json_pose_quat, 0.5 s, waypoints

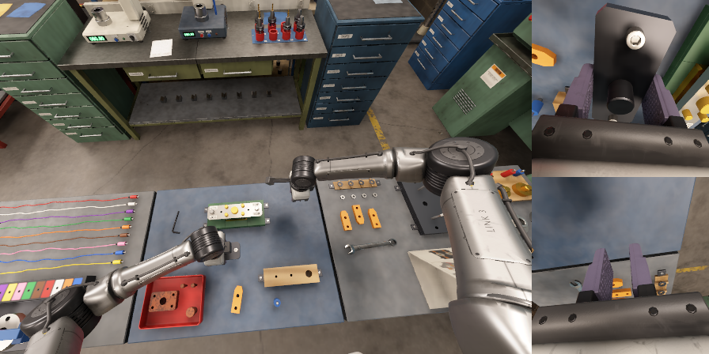R 472 -175 1020, 0 0 -100, 99 -11 0, 23. L 332 127 972, 0 0 -100, 99 -10 0, 56. Base. Camera 222 -12 1691, 45 -9 -89, -19 -98 0
{"right": {"position": [0.472, -0.175, 1.020], "rotation": [0.000, -0.745, -0.667, 0.000], "gripper": 0.023}, "left": {"position": [0.332, 0.127, 0.972], "rotation": [0.002, -0.743, -0.669, 0.001], "gripper": 0.056}, "base": [0.000, 0.000, 0.000]}

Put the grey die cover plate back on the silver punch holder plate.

{"right": {"position": [0.473, -0.175, 1.020], "rotation": [0.000, -0.745, -0.667, 0.001]}, "left": {"position": [0.426, 0.088, 0.995], "rotation": [0.001, -0.743, -0.669, 0.001], "gripper": 0.046}}
